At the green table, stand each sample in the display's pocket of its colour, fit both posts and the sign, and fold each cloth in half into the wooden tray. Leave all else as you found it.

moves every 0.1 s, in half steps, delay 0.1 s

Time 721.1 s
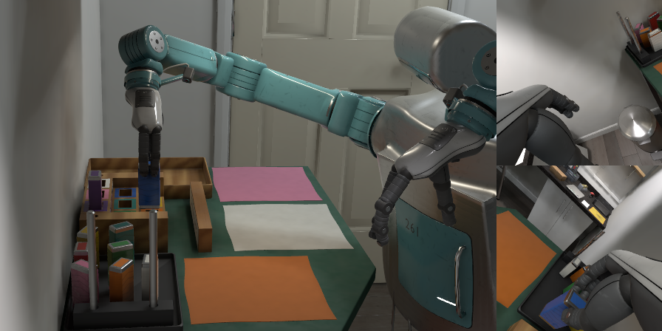C518 R461604563500600500508500400019t516529624i522563625m505563625e500578637 L559589471500600500588500547096t515512623i521394624m504394625e627565431

R488500528500524500500
R490500528500526500500
R490500528500526500500
R488500528500526500500
R488500528500526500500
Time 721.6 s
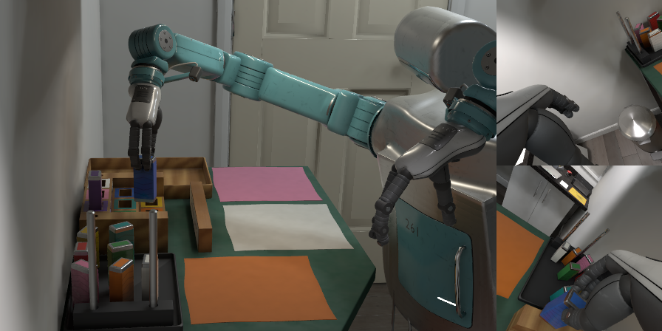C518 R458604571500600500484500401019t516529624i522563625m505563625e504579644 L559589471500600500588500547096t515512623i521394624m504394625e627565431

R490498528500526500500e514498523
R490498528500524500500e516496524
R488500528500524500500
R488500528500526500500
R490500528500526500500t503513496
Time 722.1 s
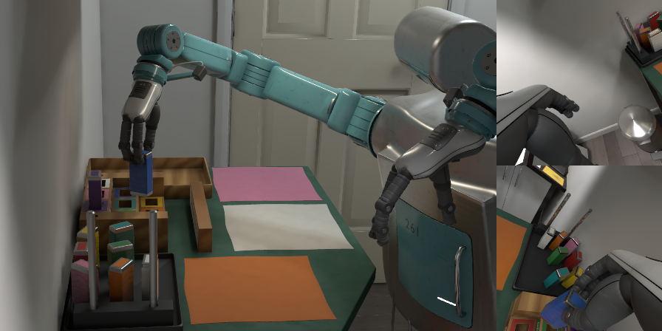C518 R455604578500600500462500408019t516529624i522563625m505563625e508579650 L559589471500600500588500547096t515512623i521394624m504394625e627565431

R490500528500526500500
R490500528502526501500
R487500529502526501500
R488498528500524500500
R490498528500524500500
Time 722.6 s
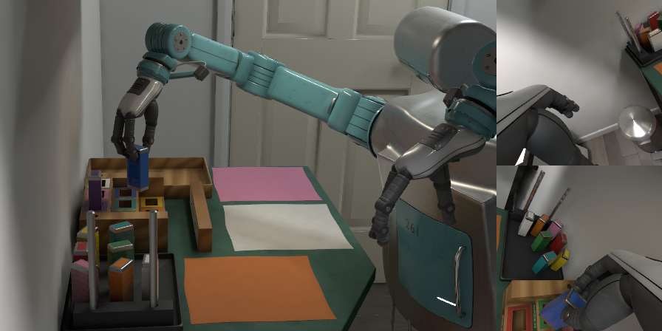C518 R452604586500600500440500420019t517529624i522563625m505563625e511580655 L559589471500600500588500547096t515512623i521394624m504394625e627565431

R490498528500526500500
R488500528500526500500
R488500528500526500500
R490500528500526500500
R490500528500526500500t500513497
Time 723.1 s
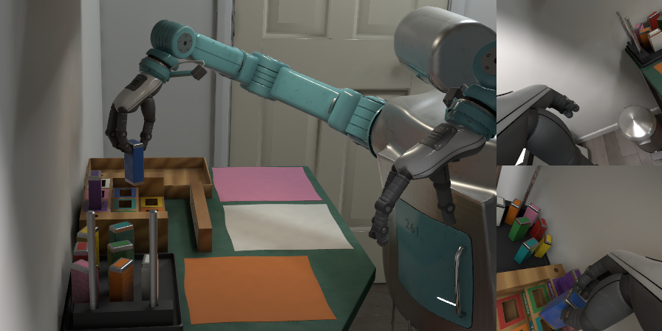C518 R449604594500600500423500436019t517529624i522563625m505563625e513582658 L559589471500600500588500547096t515512623i521394624m504394625e627565431

R488500528502524501500
R488498528502524501500
R490498528500526500500
R490500528500526500500
R488500528500526500500
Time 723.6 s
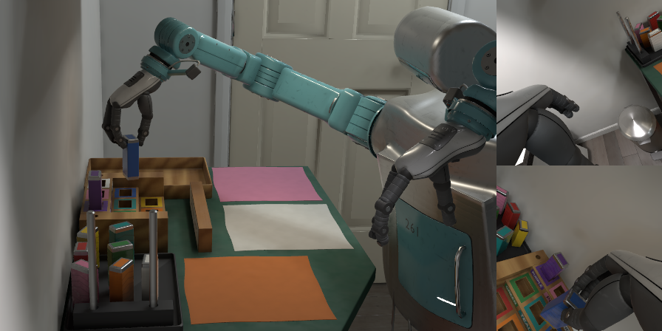C518 R446604601501600500410500456019t516529624i522563625m505563625e515582660 L559589471500600500588500547096t515512623i521394624m504394625e627565431

R488500528500526500500
R490500528500526500500
R490504528502524501500
R488512528502524501500
R489522526500524500500
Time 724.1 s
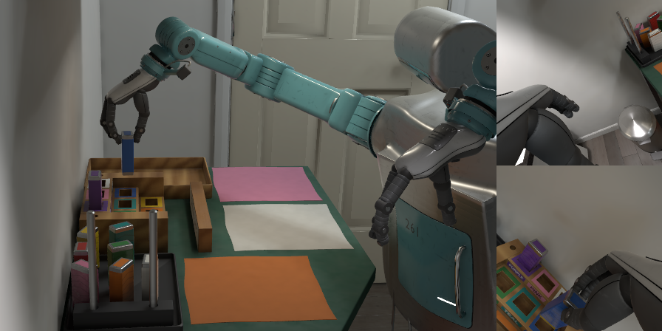C518 R443605609500600500402500478019t516529624i522563625m505563625e516583661 L559589471500600500588500547096t515512623i521394624m504394625e627565431

R495532517500516500500
R499540508500508500500
R499534502
R500524500
R500512500
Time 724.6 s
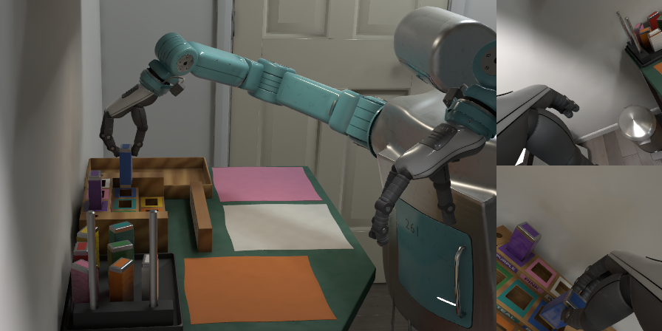C518 R442613612500600500401500488019t516529624i522563625m505563625e517586663 L559589471500600500588500547096t515512623i521394624m504394625e627565431

hold
hold
hold
R497502501500498500500
R497506501502492501500
R496510500502488501500
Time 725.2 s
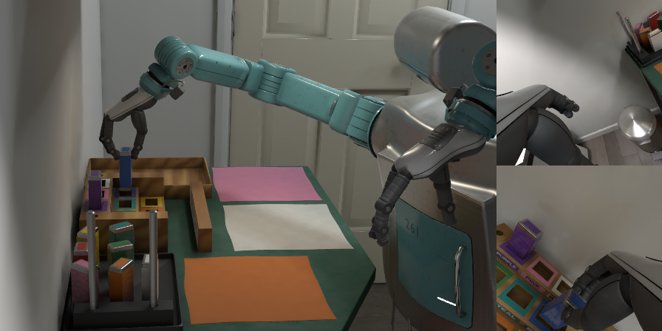C518 R442614612500600500401500487019t516529624i522563625m505563625e518586663 L559589471500600500588500547096t515512623i521394624m504394625e627565431

R497510501
R500508500501496498500
R500508500
R500510500
R500512500
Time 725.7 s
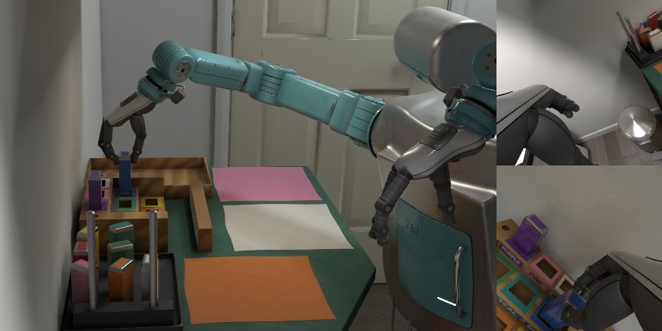C518 R441617612501600501402501481019t516529624i522563625m505563625e518587663 L559589471500600500588500547096t515512623i521394624m504394625e627565431

R500512500
R500512500
R500510500
R500510500
R500510500
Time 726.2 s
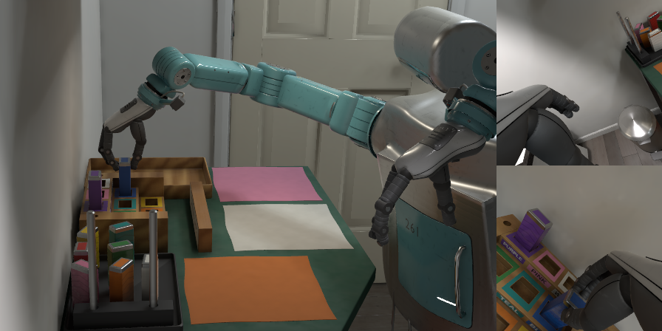C518 R441620612501600501402501482019t516529624i522563625m505563625e518588664 L559589471500600500588500547096t515512623i521394624m504394625e627565431

R500510500
R500510500
hold
R500498500
hold
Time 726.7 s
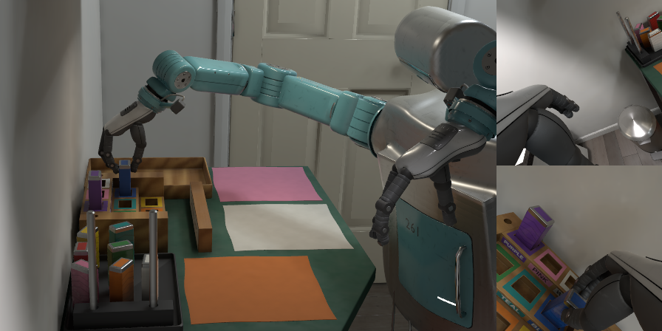C518 R441622612501600501402501482019t516529624i522563625m505563625e518588664 L559589471500600500588500547096t515512623i521394624m504394625e627565431

R500500500
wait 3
Rt501507498i499496499m500498499
Rt500499500i500499500m500499500
Ri500501500m500501500
Rt500499500i500502500m500502500
Rt500499500i500503500m500503500
Rt500497500i500503500m500503500
Rt500495500i500506500m500506500
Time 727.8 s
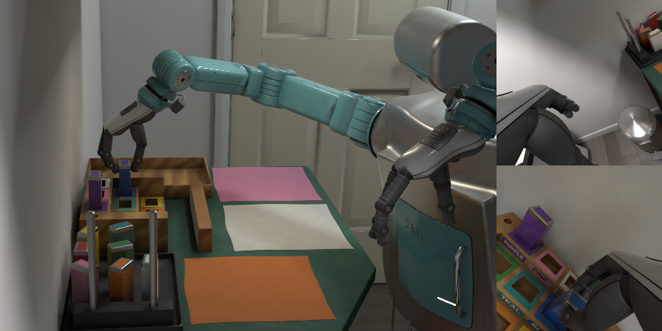C518 R441621612501600501402501482023t516527625i521565625m505565625e518588664 L559589471500600500588500547096t515512623i521394624m504394625e627565431

Rt499496500
Rm500504500
hold
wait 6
R500498500
R500492500
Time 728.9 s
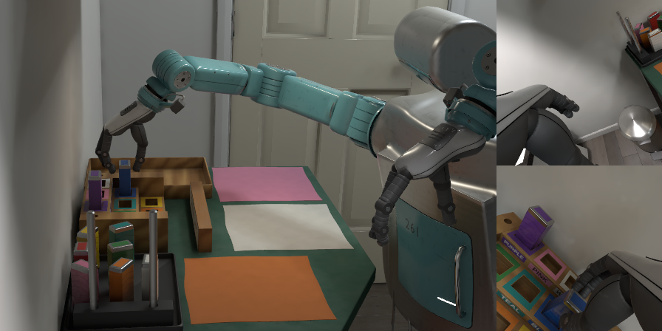C518 R441622612501600501402501482034t515522625i521571625m504571625e518588664 L559589471500600500588500547096t515512623i521394624m504394625e627565431

R500482500
R500474500
R500466500
R500458500
R501464498
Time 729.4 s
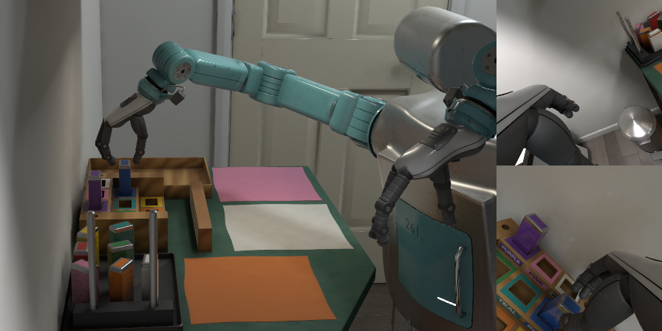C518 R441616612501600501402501482034t515522625i521571625m504571625e518587663 L559589471500600500588500547096t515512623i521394624m504394625e627565431

hold
R500496500
hold
hold
R500500489t500495500i500505500m500505500
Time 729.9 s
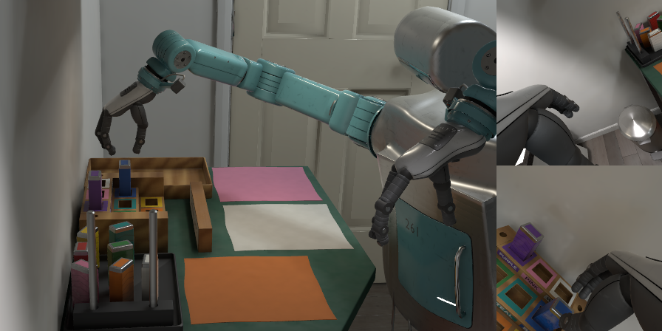C518 R441611612501600501402501482034t515522625i521571625m504571625e517586662 L559589471500600500588500547096t515512623i521394624m504394625e627565431

R504500476501498503500
R506498461505494504500t500496500
R508496451507492505500
R508496440507492503500
R509496434506492502500
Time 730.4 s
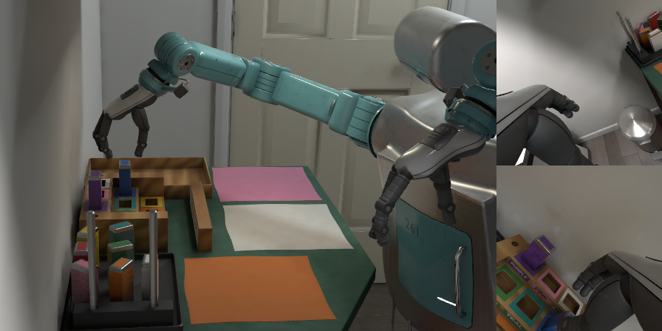C518 R443611603498600504403499478043t515518625i521576625m504576625e514585660 L559589471500600500588500547096t515512623i521394624m504394625e627565431

R510494432505492504500
R512494431507492505500e477480468
R512496431507492505500
R510496432507492505500
R510496432507490505500
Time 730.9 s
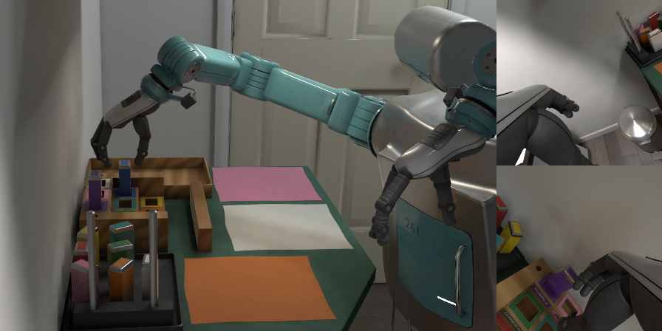C518 R445610585494599510405497470043t515518625i521576625m504576625e508580651 L559589471500600500588500547096t515512623i521394624m504394625e627565431

R511494433507490505500
R511496433507492505500
R511496433507492505500e479482452
R510496432507490505500e481480448
R510494432507490503500e483480445
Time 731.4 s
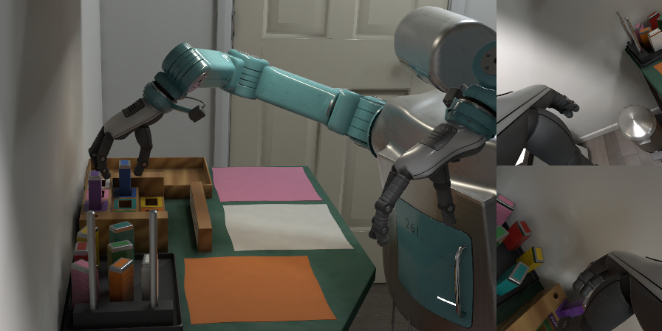C518 R448608568488598516408495462043t515518625i521576625m504576625e501577638 L559589471500600500588500547096t515512623i521394624m504394625e627565431

R511494433507492503500
R511496433505492504500
R511496433505492504500
R510496432507492505500
R511496433507490505500
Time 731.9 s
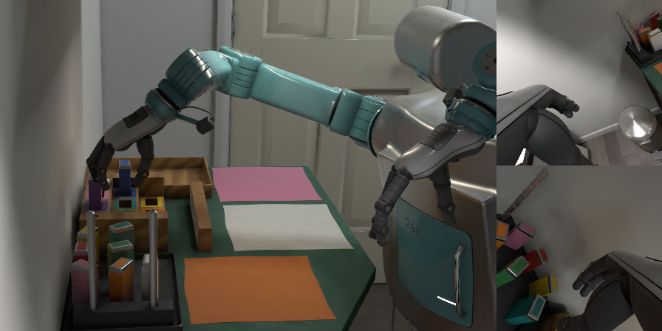C518 R450607550483596520411494455043t515518625i521576625m504576625e497573623 L559589471500600500588500547096t515512623i521394624m504394625e627565431

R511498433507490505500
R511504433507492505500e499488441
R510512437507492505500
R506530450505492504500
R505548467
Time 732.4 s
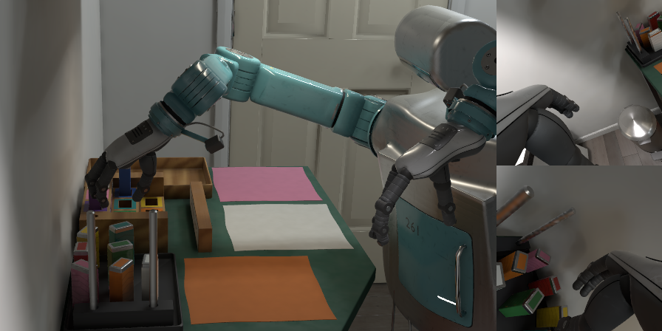C518 R453608532477594525415494448043t515518625i521576625m504576625e496570607 L559589471500600500588500547096t515512623i521394624m504394625e627565431

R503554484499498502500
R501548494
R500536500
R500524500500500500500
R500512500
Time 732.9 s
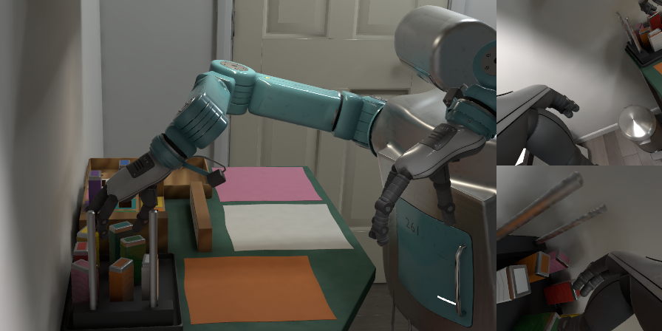C518 R453620529476594525416493446043t515518625i521576625m504576625e494576603 L559589471500600500588500547096t515512623i521394624m504394625e627565431

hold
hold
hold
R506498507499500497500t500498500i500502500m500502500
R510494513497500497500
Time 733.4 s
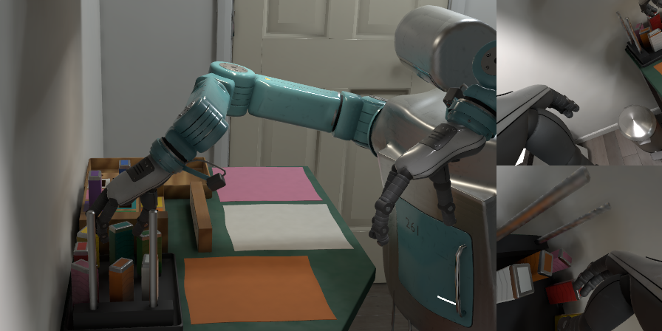C518 R454621529476594525416493446043t515518625i521576625m504576625e494577603 L559589471500600500588500547096t515512623i521394624m504394625e627565431

R515488522494500493500t500498500e501492529
R520488528493500491500e502490540
R527494533492500488500
R528500536490500487500
R524506534492500488500
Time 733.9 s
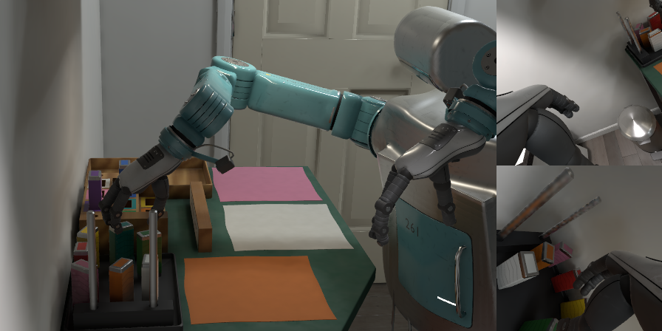C518 R459619536484597519416496446047t515516625i521578625m504578625e495576612 L559589471500600500588500547096t515512623i521394624m504394625e627565431

R520512528493502491500
R515510520496502494500
R510508513498500495500
R504504506
hold
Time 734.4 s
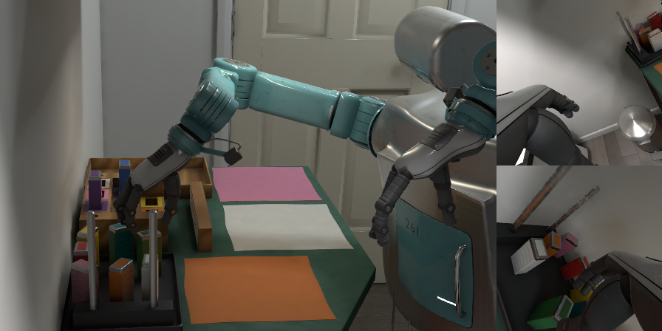C518 R464621542490598515415499447047t515516625i521578625m504578625e495578621 L559589471500600500588500547096t515512623i521394624m504394625e627565431

hold
R502504501
R502508501
R501514503
R501516503
R501518503
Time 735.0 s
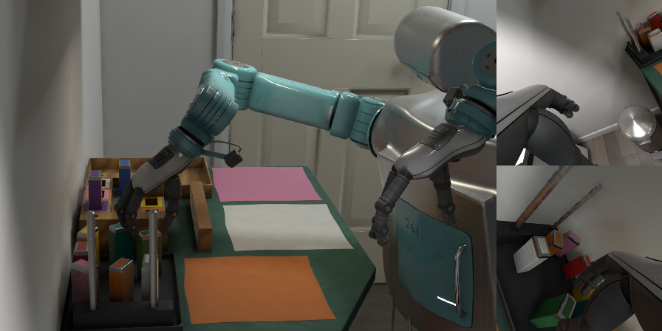C518 R464623542490598515415500447047t515516625i521578625m504578625e495579621 L559589471500600500588500547096t515512623i521394624m504394625e627565431

R502520501
R500520500
R500516500
R500512500
R500508500
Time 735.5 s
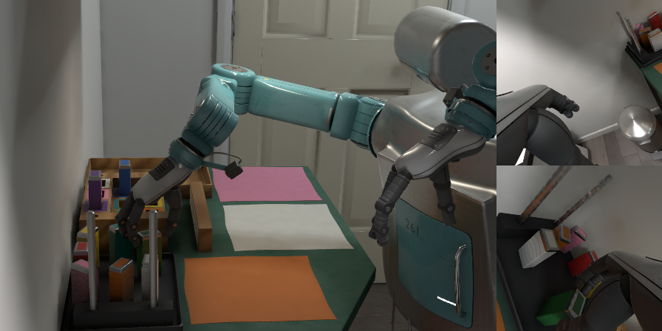C518 R464628542490598515415500447047t515516625i521578625m504578625e495581622 L559589471500600500588500547096t515512623i521394624m504394625e627565431

hold
hold
hold
Rt500506500i500495500m500495500
hold
Rt500506500i500495500m500495500
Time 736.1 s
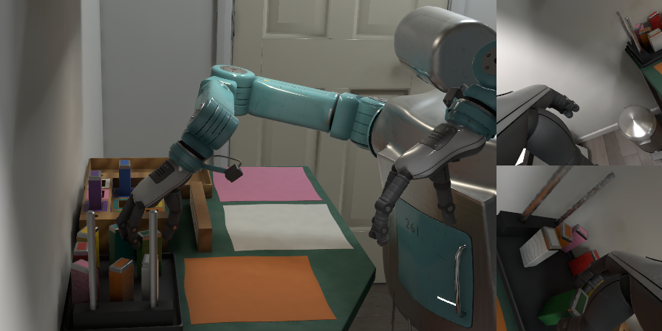C518 R464629542490598515415500447043t515518625i521575625m504576625e495582622 L559589471500600500588500547096t515512623i521394624m504394625e627565431

Rt500505500i500495500m500495500
Rt500505500i500495500m500495500
Rt500502500i500499500m500499500
Rt500507498i499497499m500499499
Rt501513497i499494499m500498499
Rt501514496i499492498m500496498
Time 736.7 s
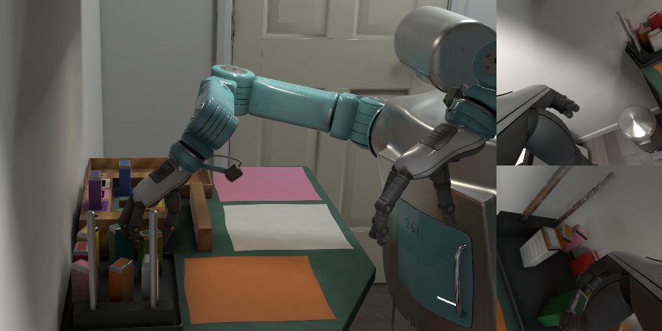C518 R464629542490598515415500447035t515522625i521572626m504572626e495582622 L559589471500600500588500547096t515512623i521394624m504394625e627565431

Rt501513497i500490498m500494498
R500500500
hold
hold
R500488500
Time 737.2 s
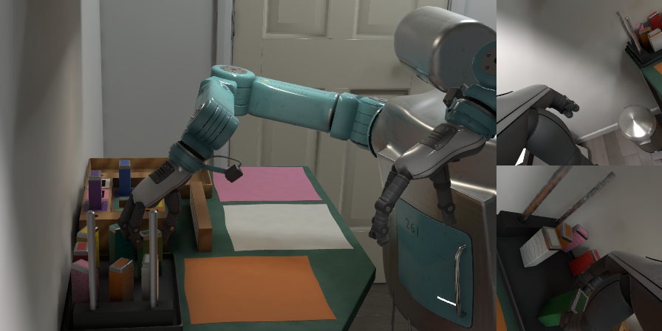C518 R464629542490598515415500447033t515523624i521571625m504572625e495582622 L559589471500600500588500547096t515512623i521394624m504394625e627565431

R500476500e503482499
R500460500
R500448500
R500440500
R500436500
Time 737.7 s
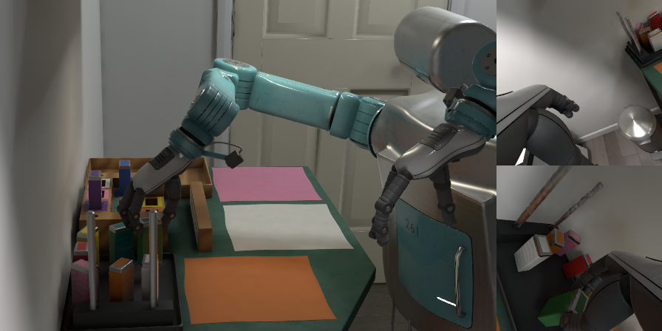C518 R464621542490598515415500447033t515523624i521571625m504572625e495578622 L559589471500600500588500547096t515512623i521394624m504394625e627565431

R499434502500498500500
R498436506500496500500
R494452515500488500500
R490470524500478500500e510494537
R487488531500474500500
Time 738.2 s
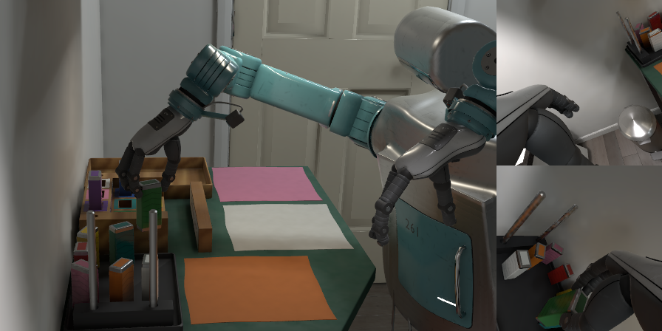C518 R464605544490598514418499443033t515523624i521571625m504572625e497572622 L559589471500600500588500547096t515512623i521394624m504394625e627565431

R487496531500474500500
R487500529500474500500
R487500529500474500500
R488500532500476500500
R487500531498476499500
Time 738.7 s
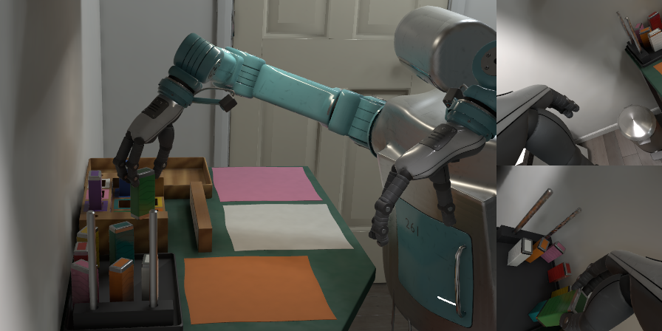C518 R460604552486598511434499425033t515523624i521571625m504572625e499575633 L559589471500600500588500547096t515512623i521394624m504394625e627565431

R487500531498474499500
R487500531500474500500
R487500529500474500500
R487500529501474498500
R487500529501474498500
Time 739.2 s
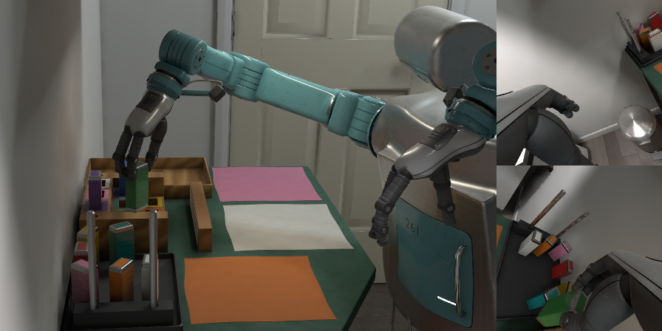C518 R457604560484599507453499412033t515523624i521571625m504572625e502579641 L559589471500600500588500547096t515512623i521394624m504394625e627565431

R487498529500476500500
R487500531500476500500
R487500531500474500500
R487500531500474500500
R487500531500474500500
